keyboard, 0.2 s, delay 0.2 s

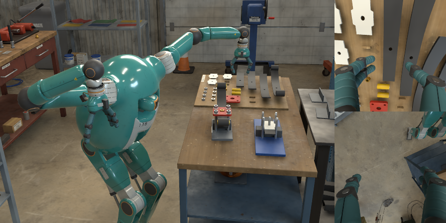R -264 654 1292, 0 100 0, 54 0 84, 126, tips 0 -75 146, 12 74 147, -12 74 147. L 418 790 2306, -2 100 1, 99 2 -17, 66, tips 0 42 146, 12 -41 146, -12 -41 146. Base. Camera 886, -1 41 91, 100 4 0

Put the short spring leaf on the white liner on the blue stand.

L> f5 w4
